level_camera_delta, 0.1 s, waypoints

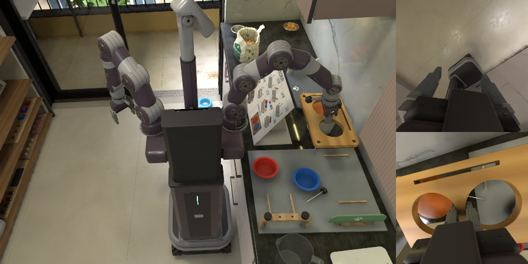R 552 1081 966, 19 98 7, -2 7 -100, 22. L -437 1211 1133, 0 100 0, 75 0 66, 94. Base. Camera 1260, -3 77 64, 100 4 0

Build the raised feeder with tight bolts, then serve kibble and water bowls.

R512502460500500500478 L500500500 B500500500
